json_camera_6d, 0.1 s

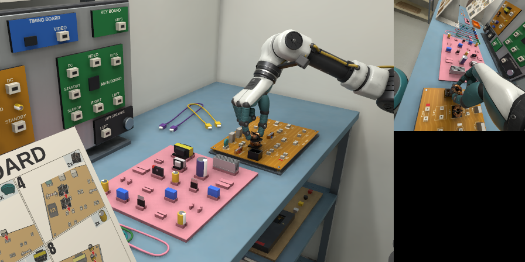R 143 5 1025, 8 97 23, -83 19 -52, 13, tips 15 27 125, 15 66 126, 7 45 63, -10 42 57, -22 42 52. Base. Camera 489, 3 -92 -40
{"arm": {"position": [0.143, 0.005, 1.025], "rotation": [0.549, 0.148, -0.822, -0.832, 0.192, -0.521], "gripper": 0.013, "thumb": [0.015, 0.027, 0.125], "index": [0.015, 0.066, 0.126], "middle": [0.007, 0.045, 0.063], "ring": [-0.010, 0.042, 0.057], "little": [-0.022, 0.042, 0.052]}, "base": [0.000, 0.000, 0.000]}

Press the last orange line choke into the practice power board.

{"arm": {"position": [0.163, 0.005, 1.039], "rotation": [0.681, 0.109, -0.724, -0.724, 0.249, -0.643], "gripper": 0.000, "thumb": [0.015, 0.035, 0.123], "index": [0.016, 0.058, 0.124], "middle": [0.007, 0.045, 0.065], "ring": [-0.010, 0.042, 0.058], "little": [-0.022, 0.041, 0.053]}, "base": [0.000, 0.000, 0.000]}
